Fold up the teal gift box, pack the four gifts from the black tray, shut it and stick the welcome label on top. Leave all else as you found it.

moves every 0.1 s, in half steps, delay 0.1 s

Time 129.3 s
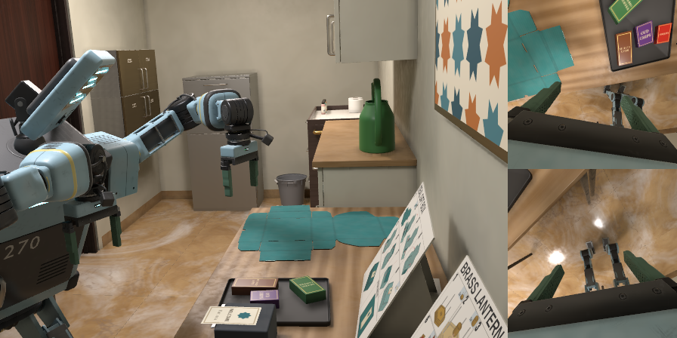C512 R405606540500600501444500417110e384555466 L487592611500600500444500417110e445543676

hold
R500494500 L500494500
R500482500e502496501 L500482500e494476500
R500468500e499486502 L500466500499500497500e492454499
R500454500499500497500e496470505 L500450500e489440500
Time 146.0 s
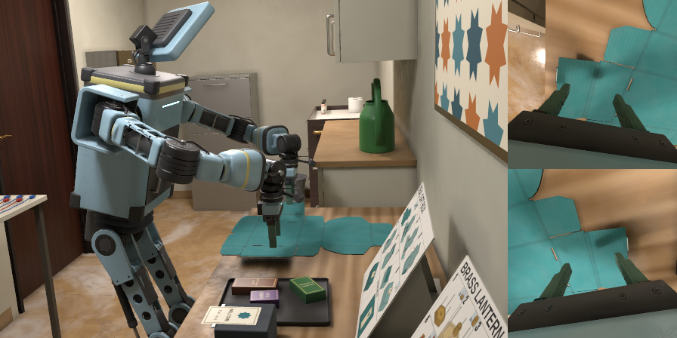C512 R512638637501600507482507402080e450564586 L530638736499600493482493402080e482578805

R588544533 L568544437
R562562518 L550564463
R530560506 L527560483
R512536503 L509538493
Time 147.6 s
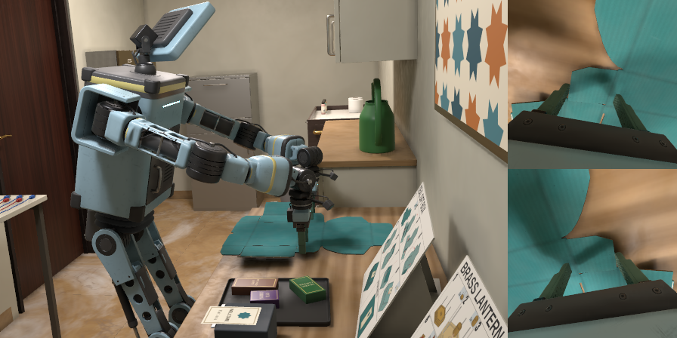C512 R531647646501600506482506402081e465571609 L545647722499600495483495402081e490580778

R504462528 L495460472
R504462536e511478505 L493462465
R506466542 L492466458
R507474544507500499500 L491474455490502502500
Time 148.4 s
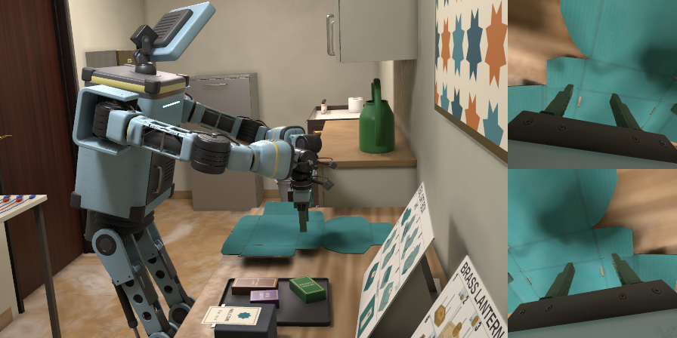C512 R533635659503599513482513403061e468565611 L542634710498599488482487402061e492577775

R507514535514500497488 L493514465486500503488
R506522533514500497500 L494522467486500503500
R505528530514500497494 L495528470486500503494
R504536528514500497500 L494536474486500503500
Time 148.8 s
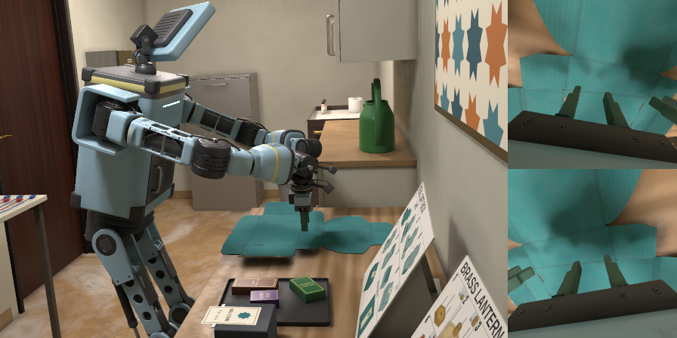C512 R534638665504597522482522404042e468569614 L541637703496598478483478404042e491579772

R504540526514500497500 L495540476487500501500
R502540520512500498500 L497540481488500502500
R502536512510500498500 L497536488490500502500
R502522505 L498522495
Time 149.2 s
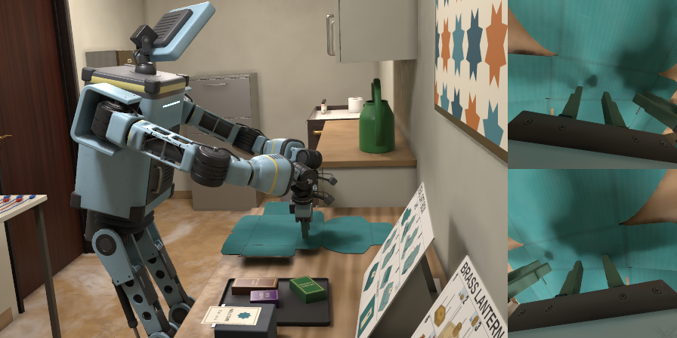C512 R535647671506594532483533407036e466575617 L540646698494595468483468407036e489584769

R500504500 L500506500
R500480496496500500500 L502478505503500499500
R498458488493500501500e507468483 L503458512507500499500
R497444481488500503500e510458481 L505446519512500497500
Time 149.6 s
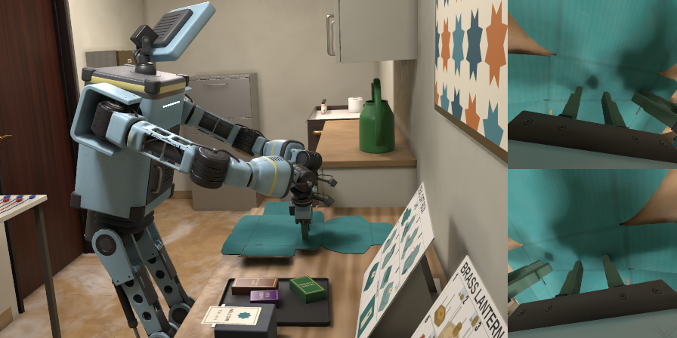C512 R535645670506595532483532407036e466576617 L540645698494595468483468407036e489585769

R494446474483500504500e510460482 L503446525517500496500
R495444472486500503500 L505442528514500497500
R493436475489498500464 L501438522509500499464
R465456490484482491500 L472468505497500501500e500492530
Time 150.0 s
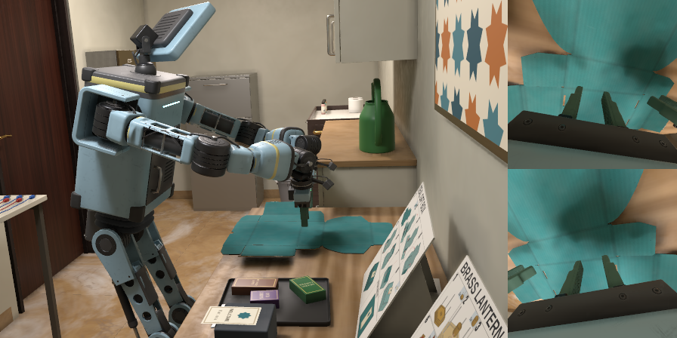C512 R534635666505597523483524404036e468567613 L541634703497597477483477404036e492579773

R435480505480464481500 L443502485486500503500e486520539
R417492513478452475500 L428526474482500506500e476538536
R407496515473444471500 L426544464483500504500
R400500516469440472500 L430558460486500503500
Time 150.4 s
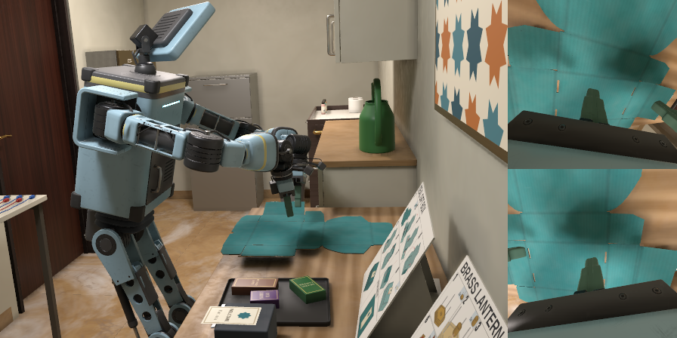C512 R522628665513598512507511401000e464562603 L531632701495595471483470406000e489581780

R395506517463438474500e495484485 L441566464490500502500
R396512515459438474500e506488502 L460562472
R399518514458438476500e512498518 L478550484497500501500
R401518514457440478500e518506534 L492538494
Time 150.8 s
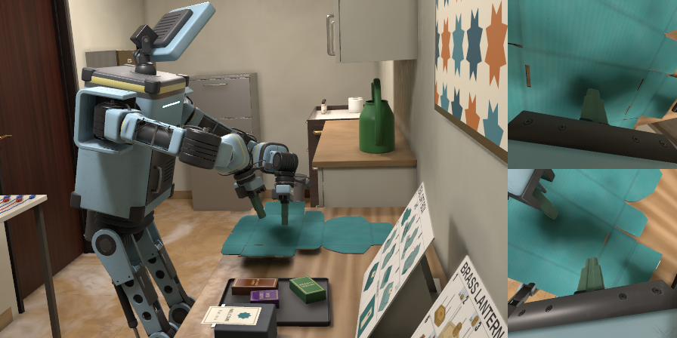C512 R497630669536593494553475419000e462559599 L518646693493593464484463408000e484591780

R401518514456440475500e525514549 L498534499
R402520517456440475500e528524566 L500528500
R404524516458442476500e530536582 L499526502
R413534515464450478500e523552590
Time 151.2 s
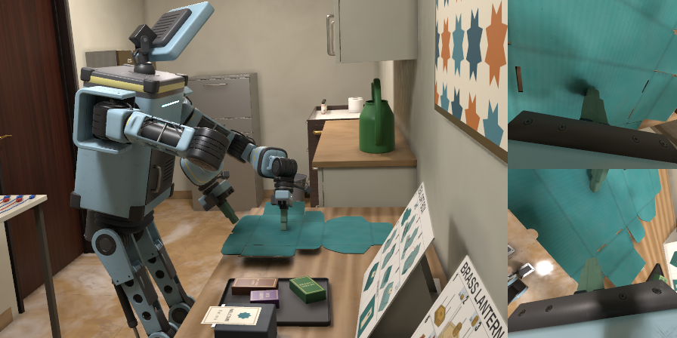C512 R478633671554583487572446456000e467562608 L518650693494592463484462409000e482592779

R432562512475468481500e504574582
R452572510487486484500e489576563
R479546504e490546533
R496514500
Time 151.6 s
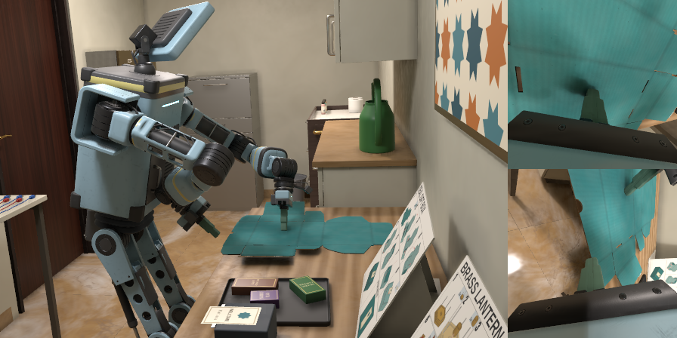C512 R461646674570571488569429487000e468576625 L518650693494592462484462409000e482593779

hold
hold
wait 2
R507500499
R508500497
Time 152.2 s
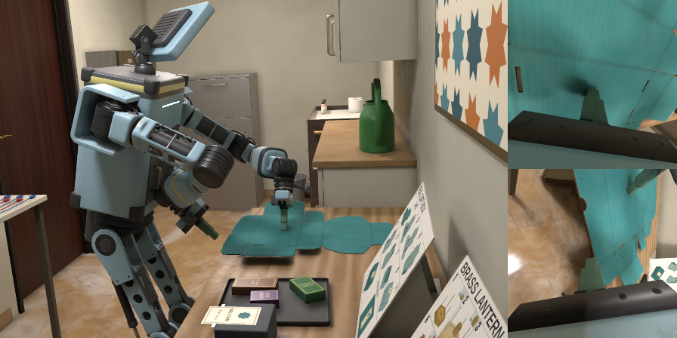C512 R461647674570571487569429487000e468577626 L518650693494592462484462409000e482593779

hold
hold
R526458494503502508540 L507478509507500499540
R553422488509510515540 L520436526513498499540
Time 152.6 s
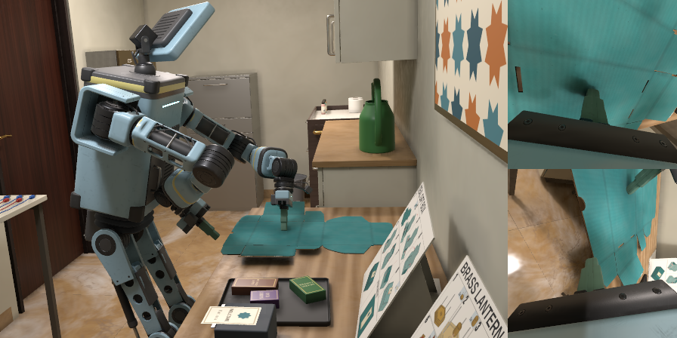C512 R462647674570571487569429487000e468577626 L518650693494592462484462409000e482593779

R576428474524530521540e495408404 L550426551519498495540
R587462463537548526540e471428390 L569454579526500496540
R599478457543560527540e458450393 L582476593529500497540
R603482457546564526536e455466411 L586488599529500497535
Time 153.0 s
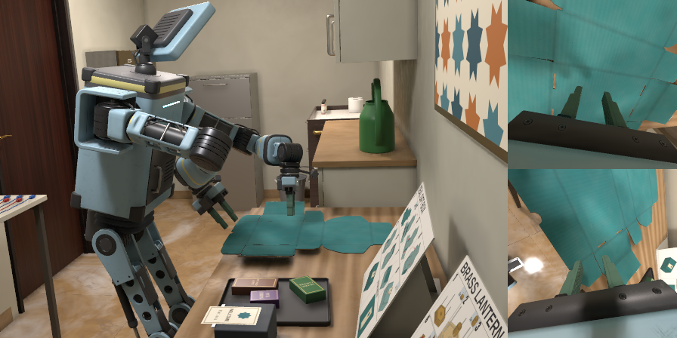C512 R477634669556582487574444462044e467561608 L527638704496597475483475405045e487584782

R603482457547564527500e459476433 L577512595523500497500
R602482458546564526500e466484451 L561538587515500495500
R598492459541564526500e480498474 L534558553
R596502458534564527500e493506495 L511562520503500499500
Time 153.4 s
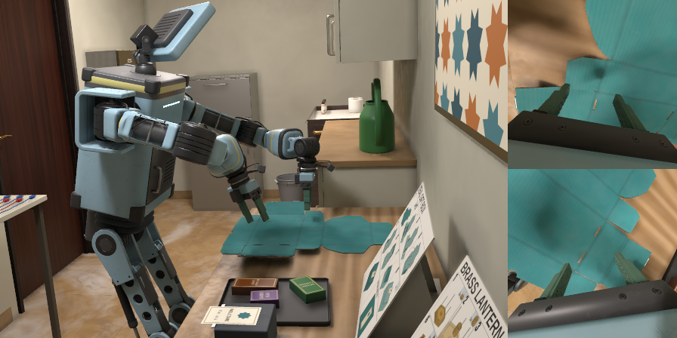C512 R499630660533594496551478417080e459555593 L543640724499600492483492402080e490579783

R593522455526560526500e508518516 L499544502
R589538453520556526500e518526534
R575550456511550524500e524532545
R564552462506542522500e529534554
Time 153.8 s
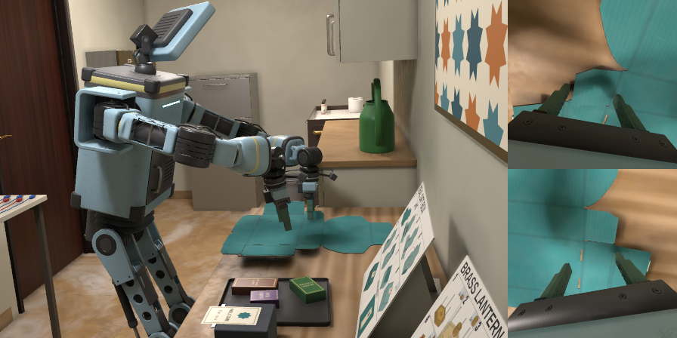C512 R520633651514599505510504401080e460558595 L545649726499600493483493402080e489581781

R553554468503534519500e529534560
R530560480502522512500
R509560493
R498542499
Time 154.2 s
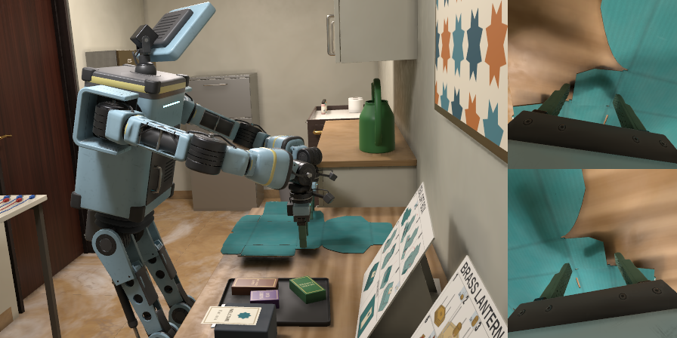C512 R531644644501600508484508402080e465565607 L545649726499600493483493402080e489581782

R500514500498500499500
hold
hold
hold
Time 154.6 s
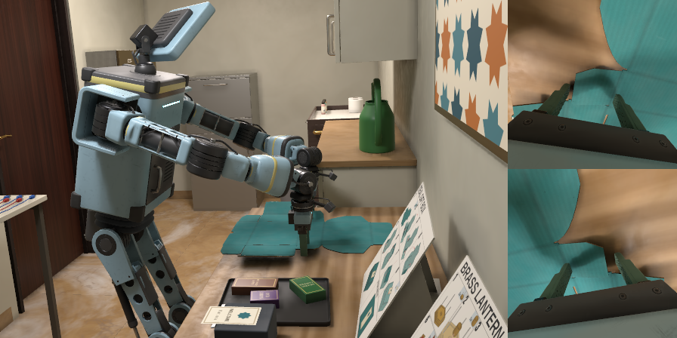C512 R531649644501600507483507402080e465568609 L545649726499600493483493402080e489581782

hold
R497502501
R495502502
hold
hold
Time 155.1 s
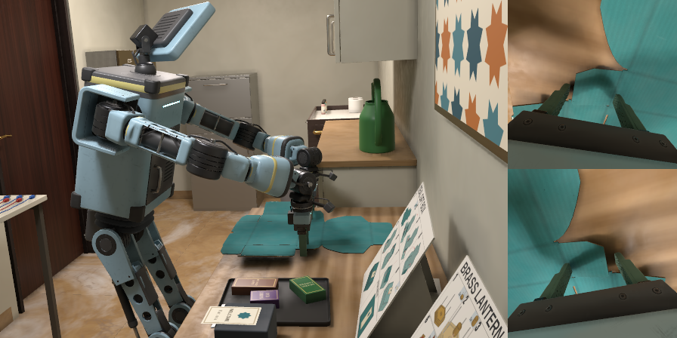C512 R531650644501600507483507402080e465568609 L545649726499600493483493402080e489581781

hold
R502502512 L500502496
R501502522 L499504493
R501502524 L498502490
R503498519 L498498488
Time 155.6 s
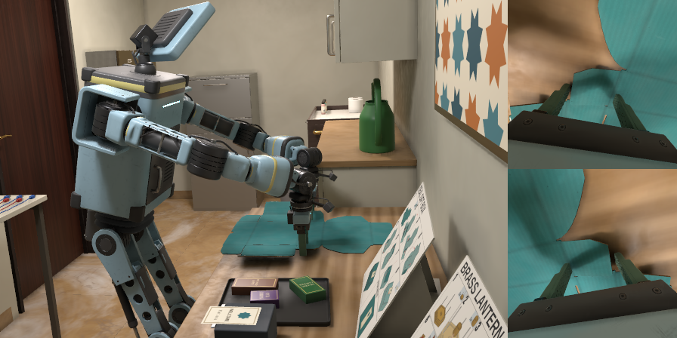C512 R531650646501600507483507402080e466569610 L545649725499600493483493402080e489581781

R503486514 L499486487
R503474512 L499474487
R503468519 L497466481
R503464523 L495466476
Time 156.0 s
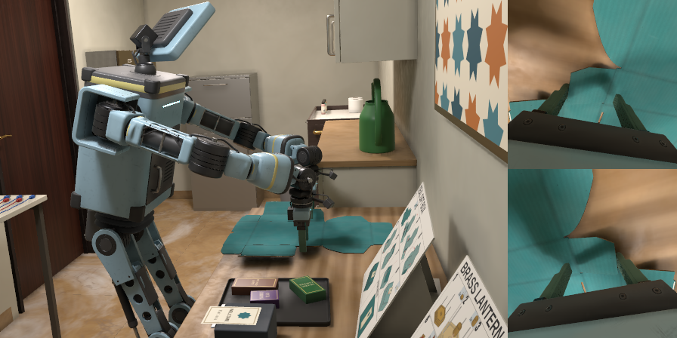C512 R531648649501600506483506402080e467567611 L544647724499600494484494402080e490580780

R505464530 L494464467
R507466535e512478512 L494466463
R507470535504500500500 L494470463495502502500
R506474533510500498488 L494474467490500502488
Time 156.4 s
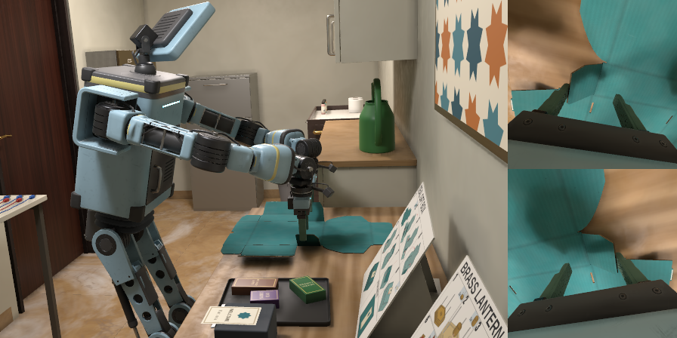C512 R532640654501600506483507402080e469564612 L543639718499600494483494402080e491578778

R506482533512500497500 L496482468488500502500e502492494
R506492533514500497478 L494494467487500501482
R505506535513500499500 L493504465486500503500
R506514533513500499488 L492514466486500503488
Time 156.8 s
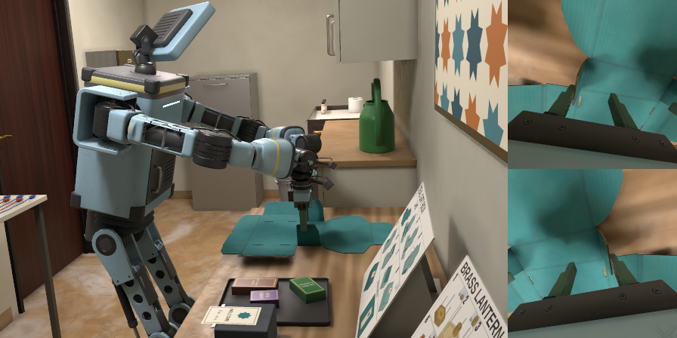C512 R533636662503599514483515403054e469563613 L542635711498599486483486402054e492577776

R506520533514500497500 L494520467486500503500
R506526533514500497494 L495526470486500503494
R505534528514500497500 L495534470486500503500
R504538526514500497500 L496538474487500501500
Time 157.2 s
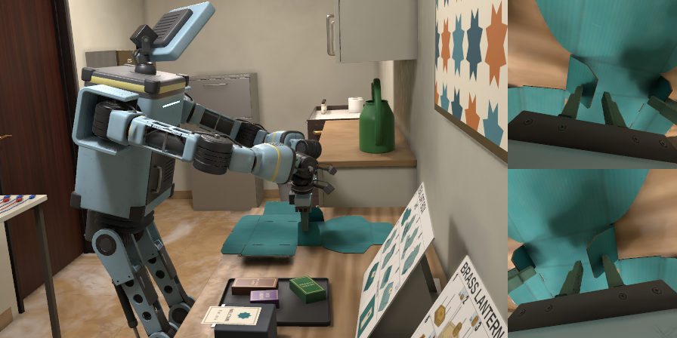C512 R534640669504597524483525405036e469567616 L541639704495597476484475405036e491580773

R503542519512500497500 L496542483488500502500
R501538513510498498500 L497538488490500502500
R500524504 L498522495
R499508502 L501508498
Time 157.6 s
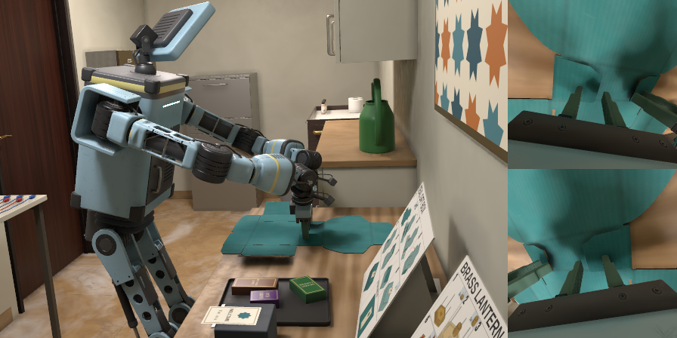C512 R535647673506594533484533407036e468573619 L540646700494594467484467407036e488585771

R499490497497500501500 L501488503503500499500
R499468491493500501500 L502466510507500499500
R500446480488500502500e509458480 L505446519512500498500
R496440472486500503500e509450480 L504440526514500497500
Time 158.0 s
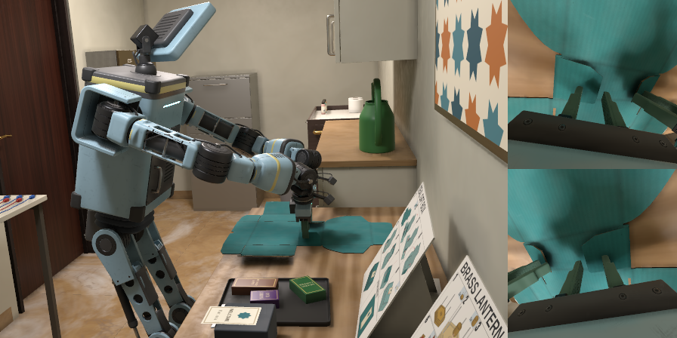C512 R535645672505595530484531406036e468572618 L541644701495595470484469406036e489584772

R493440471486500503500 L504438528514500497500
R496438474488500502500 L506438526512500498500
R498458484 L505460515
hold
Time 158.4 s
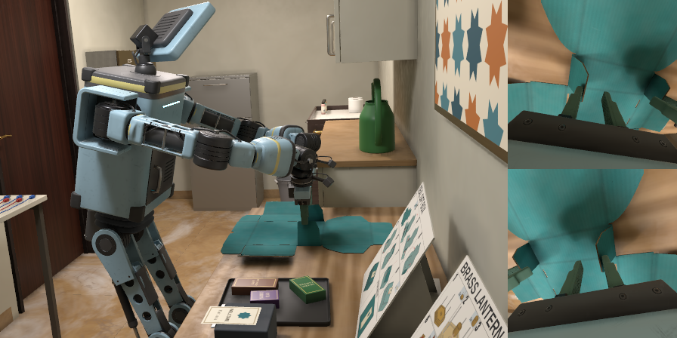C512 R534631666504598521484522404036e469562613 L541630706497598479483479404036e492577776

R500502500499500502500
L500500500
L500498500
hold
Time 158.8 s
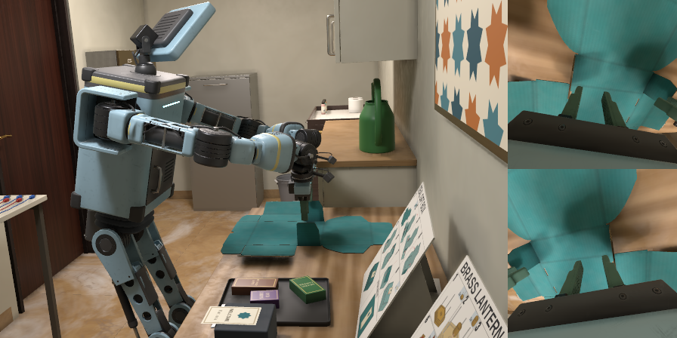C512 R534630666504598520484521404036e469561613 L542629707497598479483479404036e492577776

hold
hold
R466498508491482490464 L471510488493500501464e492510518
R433494515483464478500 L438518476483500504500e483526536
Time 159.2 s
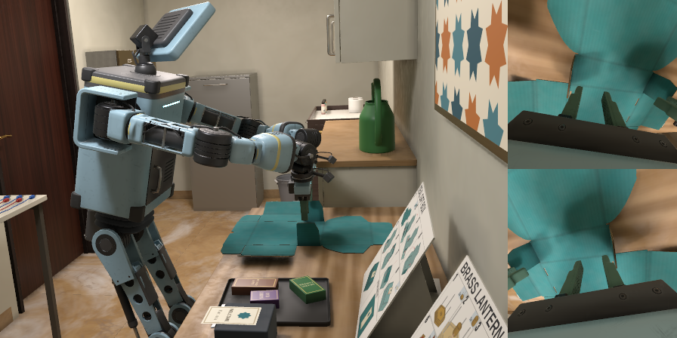C512 R534630666504598520484520404036e469561613 L542629707497598479483479404036e492577776

R416490519479454474500 L424526470481500505500
R406492517473446471500 L425540466483500504500
R399500518469440472500 L431558462486500503500
R397508517463438474500e499480491 L442566463
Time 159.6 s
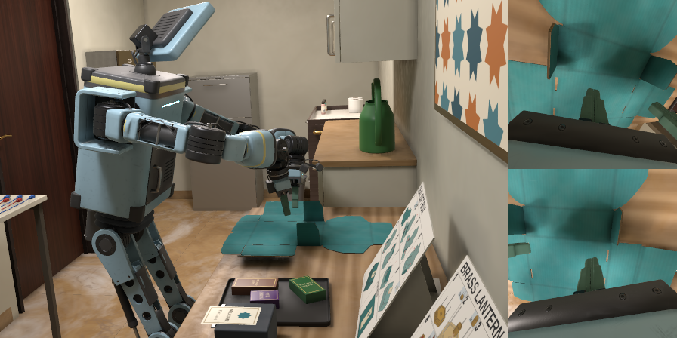C512 R517628669518598508518504402000e465557603 L527634701494595468484467407000e487584783

R396514515459438474500e511484511 L457562469496500500500
R399516514458438476500e517492527 L477550484
R399518514458438476500e523502542 L493540497
R401516514456440475500e527510559 L498532499
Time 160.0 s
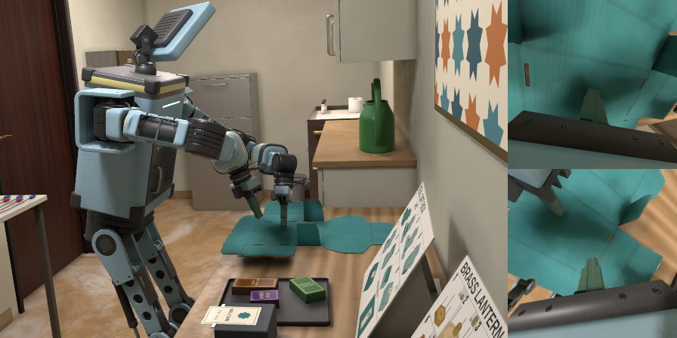C512 R494631672538592493557471424000e467554604 L518647695494593464484463408000e483592781

R400520516456440475500e529524580 L500528500
R403524518458442476500e529536597 L500526500
R413536515464450478500e521556604
R433560511475470481500e502580592
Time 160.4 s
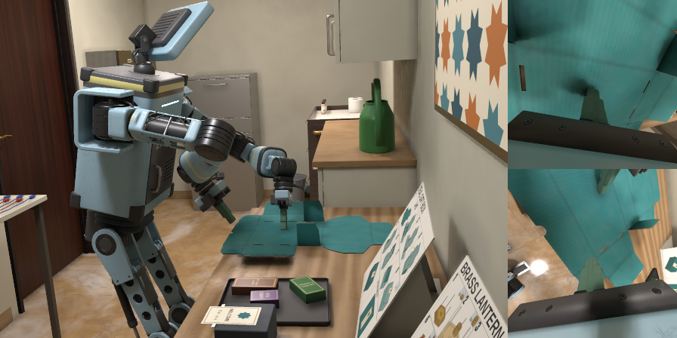C512 R475634675557581487573443463000e472558620 L518650695494593463484463409000e482592781

R453572508487486484500e489584567
R477546503
R496514500
hold
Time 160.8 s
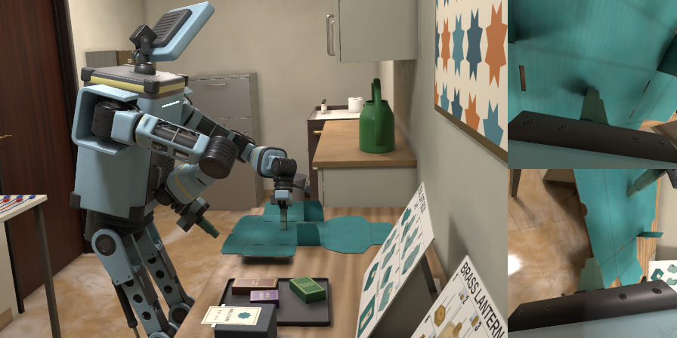C512 R461647677570571488570429488000e471573635 L518650695494593463484462409000e482593781

hold
hold
hold
R505500498
R508500497
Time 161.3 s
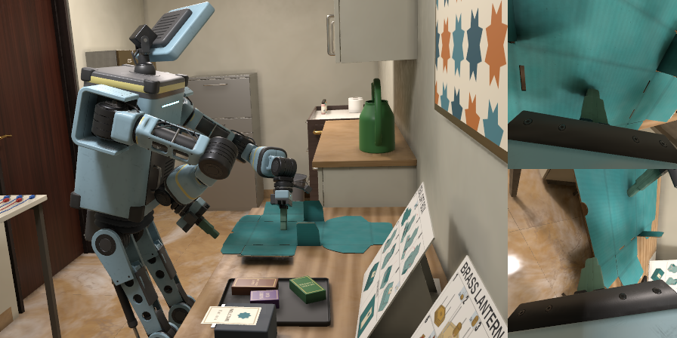C512 R461647677570571488570429487000e471573634 L518650695494593463484463409000e482593781

hold
hold
hold
R506522492500498500500
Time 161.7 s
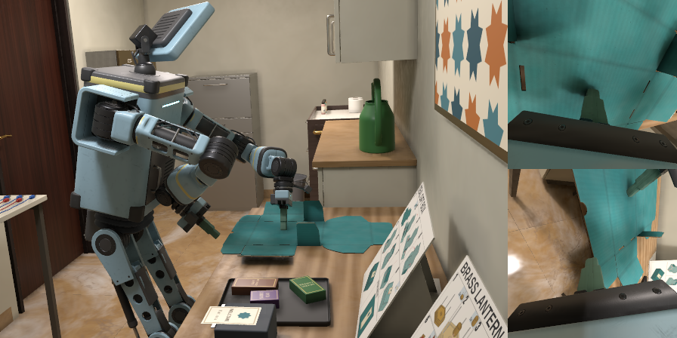C512 R462647677570571488570429487000e471573634 L518650695494593463484463409000e482593781

R507544488e487524484
R513548490e480534474
R518538494e478532469
R526520494e483518463
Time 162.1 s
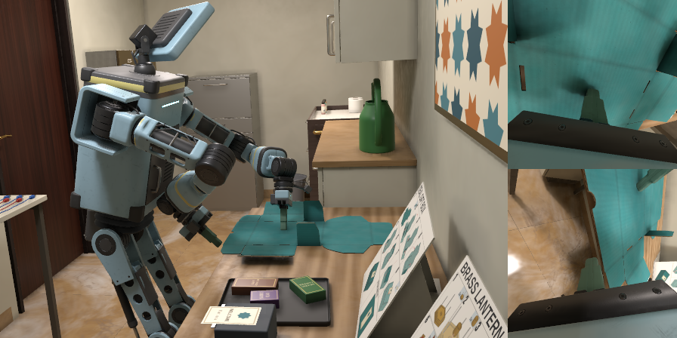C512 R464655675570571488570429488000e469577631 L518650695494593463484463409000e482593781

R531500494e488506460
R524480495e490500461
R514464497e490498463
R519452497e491490464
